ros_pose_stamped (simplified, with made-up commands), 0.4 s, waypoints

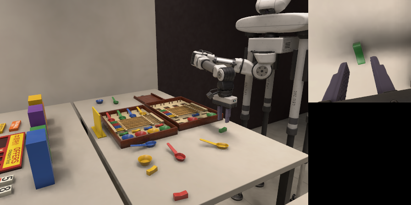R 622 51 69, 0 -1 -100, -3 -100 1, 36. Base. Camera 1484 722 492, -53 -79 -30, -82 57 -4
pose: {position: {x: 0.6223, y: 0.0510, z: 0.0693}, orientation: {x: 1.000, y: -0.015, z: -0.001, w: 0.004}}
gripper: {position: 0.0355}
base: {forward: 0.0000, left: 0.0000, turn_left: 0.000}

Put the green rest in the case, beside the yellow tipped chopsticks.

pose: {position: {x: 0.6218, y: 0.0532, z: 0.0662}, orientation: {x: 1.000, y: -0.006, z: -0.001, w: 0.004}}
base: {forward: 0.0001, left: 0.0000, turn_left: 0.000}
